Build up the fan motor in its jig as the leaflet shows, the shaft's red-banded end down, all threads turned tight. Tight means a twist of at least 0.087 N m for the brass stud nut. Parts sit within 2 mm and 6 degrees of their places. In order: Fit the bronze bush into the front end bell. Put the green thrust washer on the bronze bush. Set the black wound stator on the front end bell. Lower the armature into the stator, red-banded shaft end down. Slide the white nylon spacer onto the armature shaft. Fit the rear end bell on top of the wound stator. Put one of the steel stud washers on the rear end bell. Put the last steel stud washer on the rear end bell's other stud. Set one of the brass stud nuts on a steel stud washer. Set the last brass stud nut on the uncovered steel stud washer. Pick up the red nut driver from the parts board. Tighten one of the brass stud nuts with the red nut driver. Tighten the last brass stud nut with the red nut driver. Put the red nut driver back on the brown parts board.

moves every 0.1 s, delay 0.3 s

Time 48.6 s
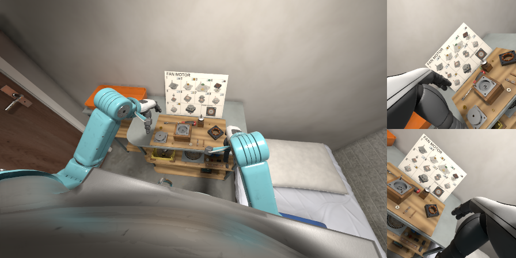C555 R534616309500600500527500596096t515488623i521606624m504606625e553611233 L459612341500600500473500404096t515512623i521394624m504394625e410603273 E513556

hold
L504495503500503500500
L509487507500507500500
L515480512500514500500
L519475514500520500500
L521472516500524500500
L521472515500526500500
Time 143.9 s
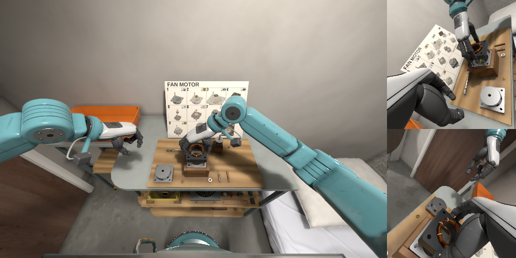C546 R505608324500600500400500506074t515503625i524592626m506592625e585582287 L450593319500600500433500426012t515473625i515434626m506457574e371554265 E500547

hold
R501499500
R501500501501501499500
R501501501
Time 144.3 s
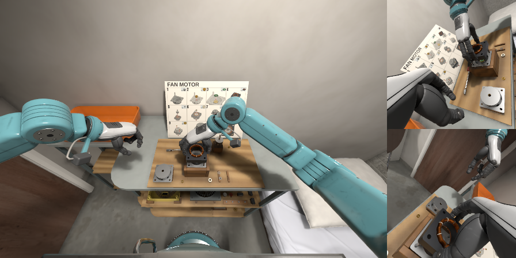C546 R505608324500600500400500505073t516504625i524592626m506592625e585582287 L450593319500600500433500426012t515473625i515434626m506457574e371554265 E500547

R500501500
R500501499
R500501500
R500501500
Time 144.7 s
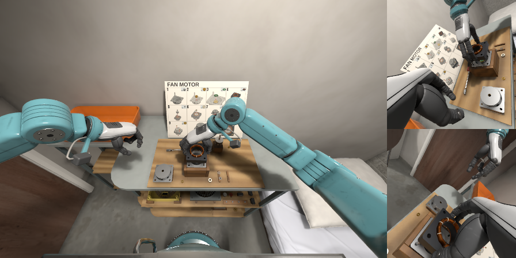C546 R505609324501600500400501506073t517504624i523592625m506592625e585582287 L450593319500600500433500426012t515473625i515434626m506457574e371554265 E500547

R500501500
R500502499
R500504499t501542493m500479497
R500504500
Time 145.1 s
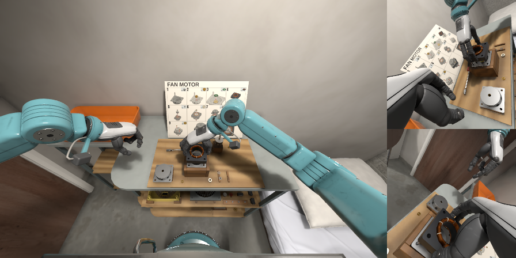C546 R505611324501600500400501506073t517504624i523592625m506592625e585583287 L450593319500600500433500426012t515473625i515434626m506457574e371554265 E500547

R500504500
R500504500
R500504500
R500503500
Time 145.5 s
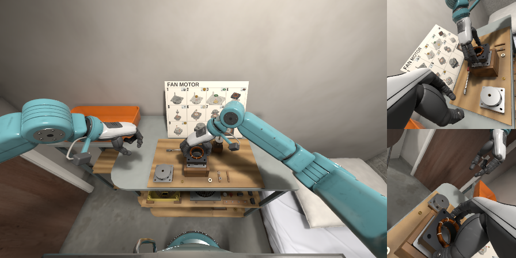C546 R505613324501600500400501506073t516504624i523592625m506592625e585584286 L450593319500600500433500426012t515473625i515434626m506457574e371554265 E500547

R500503499
R500503499
R500502500
R500501500
